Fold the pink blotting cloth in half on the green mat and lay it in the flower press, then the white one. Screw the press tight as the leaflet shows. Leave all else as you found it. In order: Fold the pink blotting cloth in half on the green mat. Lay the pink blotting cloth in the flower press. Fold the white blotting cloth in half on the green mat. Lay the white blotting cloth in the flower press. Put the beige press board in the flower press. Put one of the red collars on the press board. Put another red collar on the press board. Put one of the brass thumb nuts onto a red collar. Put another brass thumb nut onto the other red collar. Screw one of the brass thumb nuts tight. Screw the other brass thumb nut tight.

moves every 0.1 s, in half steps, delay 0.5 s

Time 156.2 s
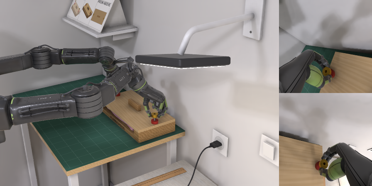C523 R514674598500600500599500511021t516528624i524564625m507563625r489543556l478542551e458624523 L470674669501600500485501401020t515472624i524439625m507435625r490457556l478458551e388628649

R493516502500502500500t502521494 L491516498500504500500t501488497m500507497
R493512502500516500500t502521493i498488496 L493512499499520502500t501489497i499505498e486502520
R495502503500534500500t502520494 L496504499499542502500
R493502502497554500500t503518495m499491497 L496502499497570500500t500488497i498507498
R493502502497566500500t503517495i499490497m499492497 L494502501497592500500t500486496i498509498m499509497
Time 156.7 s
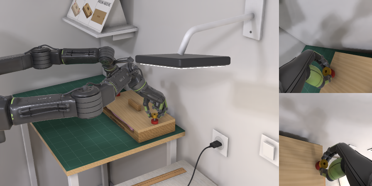C523 R514675598500600500599500511021t515528624i523564625m507564625r489543556l478542551e458625523 L470674669501600501485501401020t515472624i524439625m507435625r490457556l478458551e388629650

R493502502499560502500 L494502501497602500500t500483495i498510497m499510496e439510561
R493502502499542502500t503512497i499492498m500494498 L496502499499602502500
R494502501500506500500t501504499i499497499m500498499e496498517 L496502499500596500500t499484495
R494500501500472500500t500499500i499501500m500501500e508494475 L496502499498588499500i499509497e479514516
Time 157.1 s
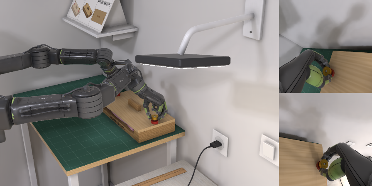C523 R514677598500600501600500494021t514528624i523564625m507564625r489543556l478542551e457625529 L470676669500600501465501406021t516472624i524437625m507435625r490457556l478458551e381629658

R494498501500446500500t500497500i500503500m500503500 L494502501498586499500
R496496502502426501500t500495500i500504500m500505500 L494500501498584499500
R496496499502412501500t500495500i500504500m500505500r500498504l501498503 L496500499498582499500
R496494499503400500500t501497500i500504500m500504500r500499503l501497504 L497500500498570499500t498483495
